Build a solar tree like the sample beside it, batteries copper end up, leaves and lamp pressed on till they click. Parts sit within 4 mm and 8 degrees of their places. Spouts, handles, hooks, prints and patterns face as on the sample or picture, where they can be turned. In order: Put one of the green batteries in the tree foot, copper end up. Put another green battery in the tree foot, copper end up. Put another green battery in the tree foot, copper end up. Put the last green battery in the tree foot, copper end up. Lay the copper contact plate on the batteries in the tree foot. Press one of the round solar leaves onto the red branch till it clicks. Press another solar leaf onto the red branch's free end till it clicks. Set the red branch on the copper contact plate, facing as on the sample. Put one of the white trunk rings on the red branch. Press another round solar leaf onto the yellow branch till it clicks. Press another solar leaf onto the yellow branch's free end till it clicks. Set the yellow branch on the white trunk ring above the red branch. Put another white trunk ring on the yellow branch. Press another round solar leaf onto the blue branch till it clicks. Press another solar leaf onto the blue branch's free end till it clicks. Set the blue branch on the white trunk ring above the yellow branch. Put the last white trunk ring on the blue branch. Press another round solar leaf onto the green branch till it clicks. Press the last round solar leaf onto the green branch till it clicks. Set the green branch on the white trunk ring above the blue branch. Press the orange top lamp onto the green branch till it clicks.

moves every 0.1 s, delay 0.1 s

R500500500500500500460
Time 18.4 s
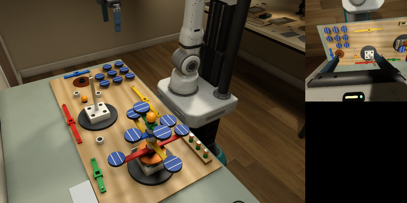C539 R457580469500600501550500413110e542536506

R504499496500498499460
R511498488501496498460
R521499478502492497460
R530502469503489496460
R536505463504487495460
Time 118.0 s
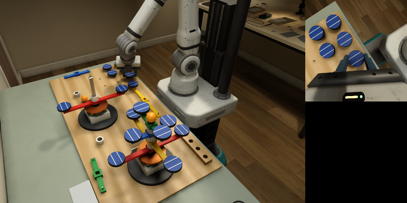C539 R468654500498591541600500504048e532536502

R503476459500501500500
R507476451
R511477449
R514478448
R516479449
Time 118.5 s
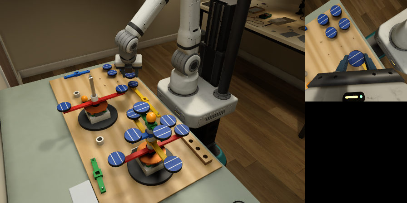C539 R472642476498591541600501503048e534536501

R520481449500501499500
R523482450
R526485451
R530488452
R533493453
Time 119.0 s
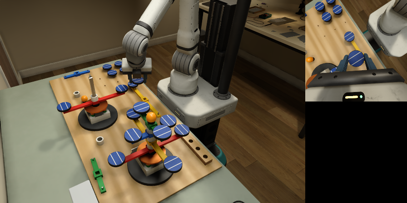C539 R484633451498591541600501503048e532536495

R535501455499501499500
R536512459
R534523467
R525531478500501500500
R515533488
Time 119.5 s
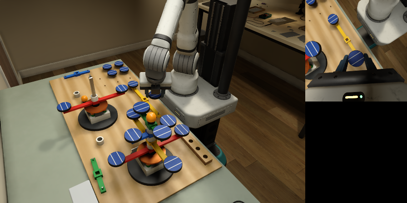C539 R501640432499591541600501502048e530538483

R507529494
R503521498
hold
R500503500
hold
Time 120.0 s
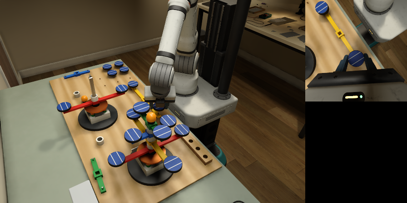C539 R503649431499591541600500501048e529540478

hold
R499506500500501500500
R498513500
R498514500500501500500
R499510499
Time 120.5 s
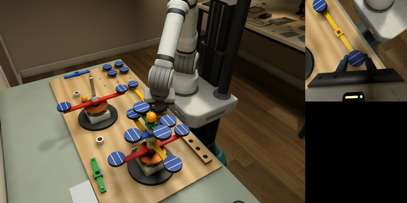C539 R502653431500591541600500500048e527541475

R500507500
R500508500
R500507500
R500504500
R500502500
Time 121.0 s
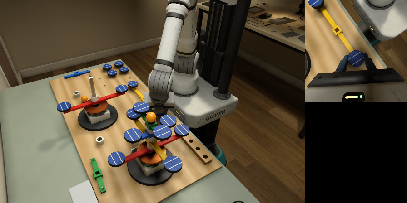C539 R502656430500591541600500500048e527541473

R500500500
hold
hold
R500500500500500500514
hold
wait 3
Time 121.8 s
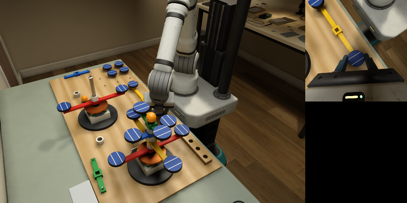C539 R502656430500591541600500500061e527541473

hold
R500498501
R500490501501499500500
R499482502501498500500
R495477508503493500500
R490477517505487500500
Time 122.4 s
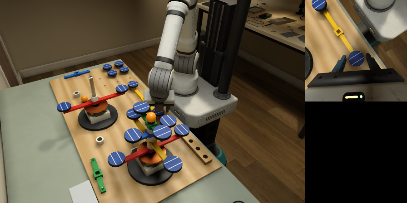C539 R502651431499591542600500502062e528540477

R485483526507483501500
R482490532507482502500
R480497534507482502500
R480501534507482502500
R482503529507484502500
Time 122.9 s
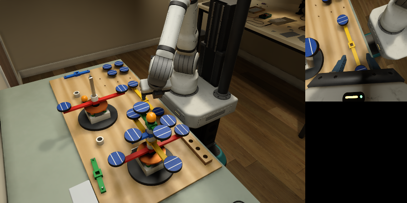C539 R494645446483585549595500532062e531537486

R485505524506486503500
R489506517504490502500
R493507511502493502500
R496504505501496501500
hold
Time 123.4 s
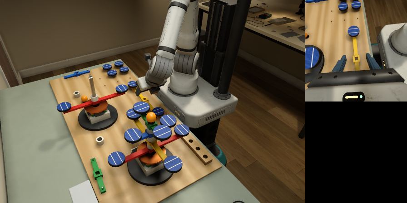C539 R488648455471581551587500550062e531537489

R500500500
hold
R501501500500500500476
R500508500
R500517500
R500521500
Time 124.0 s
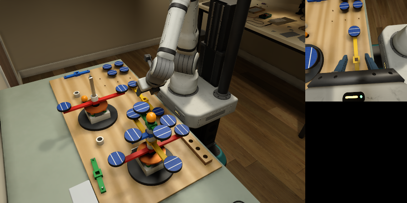C539 R487650456470581551586500551045e530538486

R500519500
R500514500
R500509500
R500504500
hold
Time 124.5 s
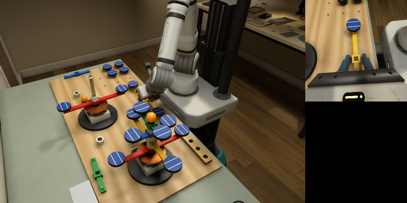C539 R487658456470581551586500551038e528539481

R500500500
hold
R500500500500500500462
hold
hold
hold
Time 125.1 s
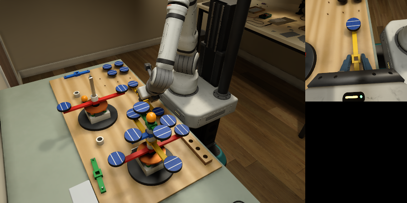C539 R487658456470581551586500551026e528539481

hold
hold
R500498500
R500489500
R499478500
R496465498
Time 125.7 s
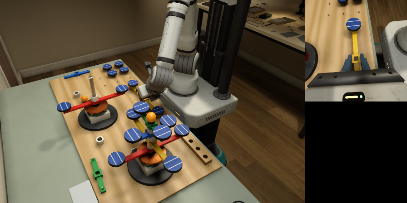C539 R487654456470581551586500551025e530538485

R492455495
R485450492
R479450489
R473453486
R470455484
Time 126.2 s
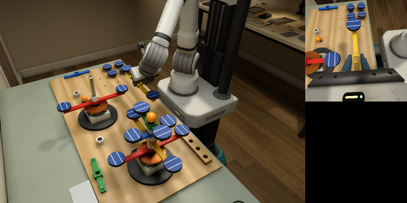C539 R479630451471581551586500550025e533536494

R467458482
R464461480
R462464478
R460466478
R459469477
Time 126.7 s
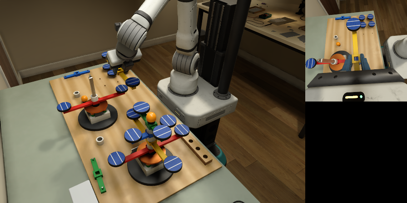C539 R460610440471581551586499550025e526538486

R458472477
R461479478
R466486481500500501500
R475497487
R484504492
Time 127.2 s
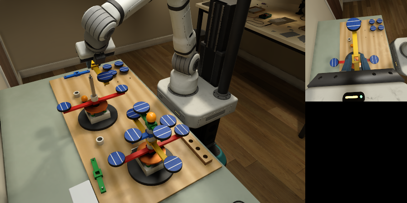C539 R442601430471581551587500550025e515543474

R493505496
hold
R500500500
hold
R500501500
R500507500
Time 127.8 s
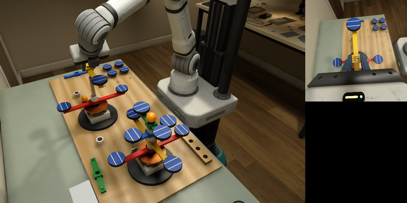C539 R440603429470581551586500550025e514544473

R500513500
R500515500
R500512500
R500511500
R500511500
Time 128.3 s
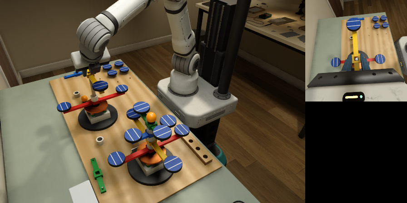C539 R440609429470581551586500550025e513544472

R500514500
R500518500
R500523500
R500527500
R500527500
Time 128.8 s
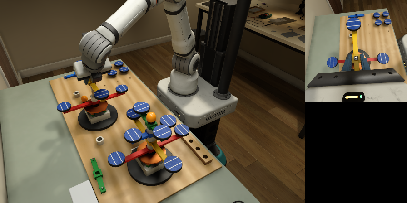C539 R440620429470581551586500550025e512545470

R500524500
R500519500
R500516500
R500512500
R500509500
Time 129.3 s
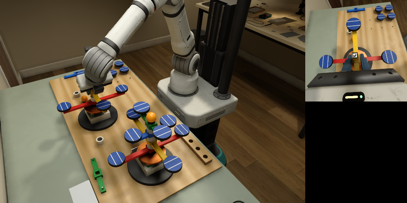C539 R440629429470581551586500550025e510547468

hold
hold
hold
R500501500500500500514
hold
hold
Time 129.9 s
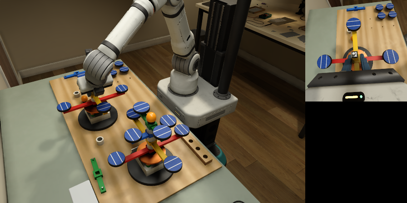C539 R440631429470581551586500550029e510547468

hold
R501498500500501500500
R502491498
R503483493500503500500
R502482481500507500500
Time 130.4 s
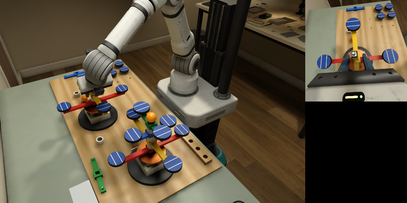C539 R440629428471581551587500549039e510547468

R497488467500511500500
R487501459500514500500
R479511457500515500500
R483520457500515500500
R496527456500515500500
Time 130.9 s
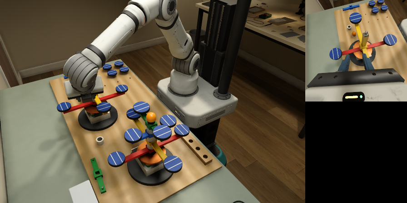C539 R435627411483581556596500529039e498562449

R513533463500515500500
R525537472500515500500
R529535483500514500500
R526530490500511500500
R520524496500507500500
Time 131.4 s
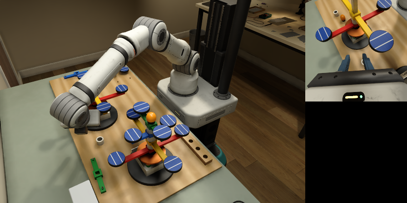C539 R444644396498580560600500503039e495575437

R515518498
R508509500
hold
hold
hold
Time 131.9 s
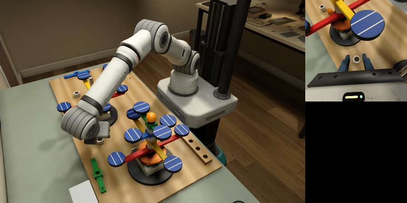C539 R449651395500580560600500499039e496576436

R501507500
R501514500
R501517500
R500515500
R500510500499501500500
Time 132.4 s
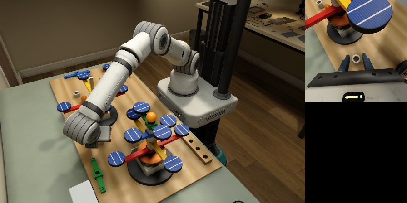C539 R449657395500580560600500499039e495577435

R500507500
hold
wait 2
R500500500500500500461
hold
hold
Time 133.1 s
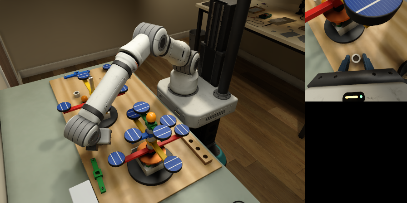C539 R449659395501581559600500499038e495578435

hold
hold
hold
R500498500
R498491501500499500500
R494481502500498500500
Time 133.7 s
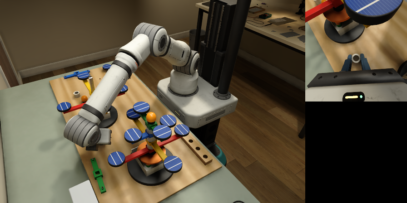C539 R449658395501581559600500499025e495577435

R483473504500497500500
R472468506500496500500
R465465510500495500500
R465463513500495500500
R468461518501495501500
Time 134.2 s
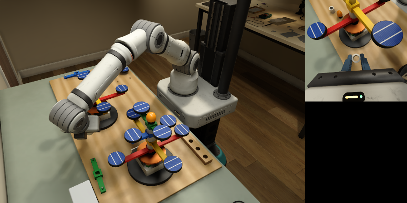C539 R437643398497581559600500505025e491576439

R472460521501495500500
R479458524500494500500
R486457527500494500500
R497458530500495501500
R505459532500495501500
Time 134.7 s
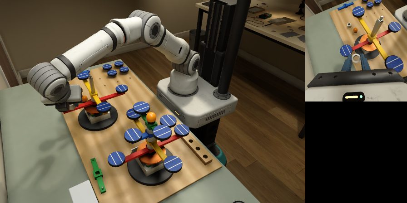C539 R426622410491581558599500515025e491567449

R515462533500495500500
R522466532501495500500
R525473527501496500500
R525480522500496500500
R521488516500497499500
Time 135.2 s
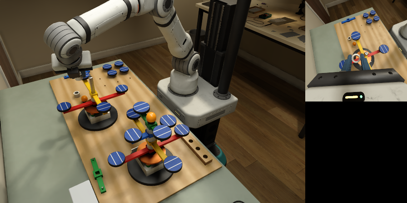C539 R435605425486581558597501523025e504550464

R516494512500498499500
R508498506
hold
hold
hold
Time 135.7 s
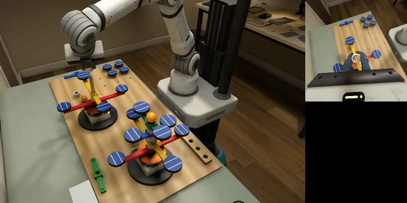C539 R440602429485581557597500526025e508547468

R500507500
R500514500
R500516499
R500512499
R500511500
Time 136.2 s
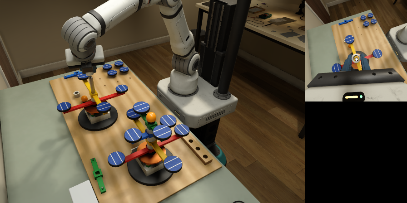C539 R440607429485581557597500526025e508548467

R500511501
R500515500
R500520500
R500525500
R500526500
